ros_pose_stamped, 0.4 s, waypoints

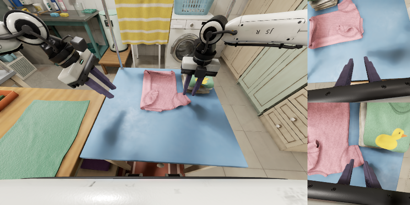R 492 -172 864, 0 0 -100, -15 -99 0, 31. L 451 182 912, 12 -38 -92, -99 2 -14, 35. Base. Head 0 52. Camera 145 0 1228, 61 0 -79, 0 -100 0
right_pose: {position: {x: 0.4923, y: -0.1719, z: 0.8637}, orientation: {x: -0.997, y: 0.075, z: -0.001, w: 0.001}}
right_gripper: {position: 0.0315}
left_pose: {position: {x: 0.4511, y: 0.1824, z: 0.9117}, orientation: {x: 0.676, y: -0.708, z: 0.185, w: 0.091}}
left_gripper: {position: 0.0349}
base: {forward: 0.0000, left: 0.0000, turn_left: 0.000}
head: {pan: 0.001, tilt: 0.909}

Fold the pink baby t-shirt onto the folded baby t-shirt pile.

right_pose: {position: {x: 0.5003, y: -0.1761, z: 0.8169}, orientation: {x: -0.995, y: -0.101, z: -0.004, w: 0.026}}
left_pose: {position: {x: 0.4514, y: 0.1823, z: 0.9116}, orientation: {x: 0.676, y: -0.708, z: 0.184, w: 0.091}}
